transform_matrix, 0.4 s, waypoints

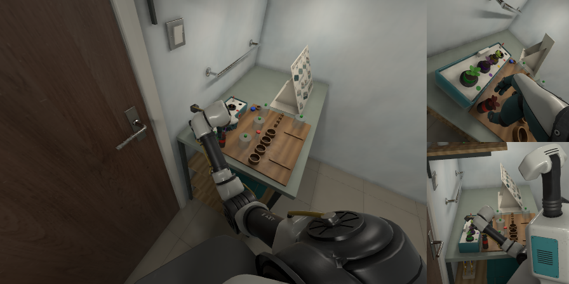R 532 -341 100, 3 -3 -100, 60 -80 4, 47, tips 15 15 125, 24 78 125, 6 78 126, -10 40 66, -21 39 59. Base. Head -28 45. Camera 88 -41 623, 59 -33 -74, -47 -88 2
matrix: 0.801 0.599 0.025 0.532 0.599 -0.800 -0.027 -0.341 0.004 0.037 -0.999 0.100; gripper: 0.047; thumb: 0.015 0.015 0.125; index: 0.024 0.078 0.125; middle: 0.006 0.078 0.126; ring: -0.010 0.040 0.066; little: -0.021 0.039 0.059
base: 0.000 0.000 0.000
head: -0.489 0.786

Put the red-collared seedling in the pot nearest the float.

matrix: 0.800 0.599 0.026 0.533 0.600 -0.800 -0.028 -0.341 0.004 0.037 -0.999 0.070
